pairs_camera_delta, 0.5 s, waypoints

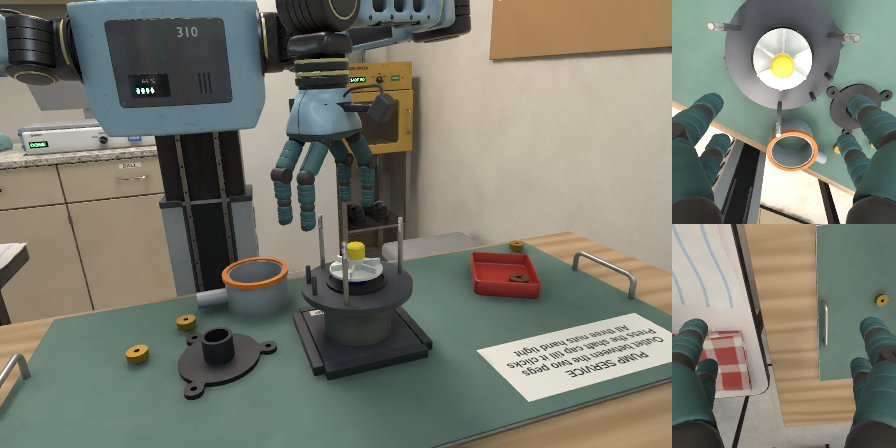R -455 -46 432, 4 94 33, 98 -9 15, 112, tips 19 -66 131, 19 66 131, -19 66 131, -19 -66 131. L -9 -24 519, 4 95 32, -64 27 -72, 94, tips 19 56 131, 19 -54 132, -19 -54 131, -19 54 131. Base. Camera 322, -4 -94 -33

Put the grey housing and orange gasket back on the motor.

R: position x=-1 y=+0 z=+0 | L: position x=-90 y=+22 z=+68 rotation rx=-0.7 ry=-19.9 rz=-6.8 grip=+3 thumb thumb_x=+0 thumb_y=+1 thumb_z=+0 index index_x=+0 index_y=-2 index_z=+0 middle middle_x=+0 middle_y=-3 middle_z=+0 ring ring_x=+0 ring_y=+3 ring_z=+0 | base forward=+0 left=+0 turn_left=+0.0
